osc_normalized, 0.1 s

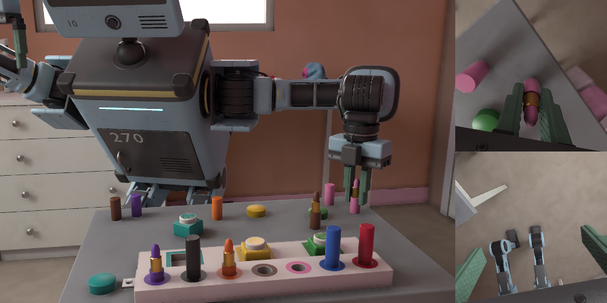R 455 -166 302, 0 0 -100, 0 -100 0, 110. L 352 547 34, 0 0 -100, 49 87 -1, 18. Base. Camera 1234 485 346, -94 -22 -25, -22 98 -1

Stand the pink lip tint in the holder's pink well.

[0.000, 0.000, 0.000, 0.000, 0.000, 0.000, -1.00, 0.029, -0.013, 0.050, 0.000, 0.000, -0.042, 1.00, 0.000, 0.000, 0.000]
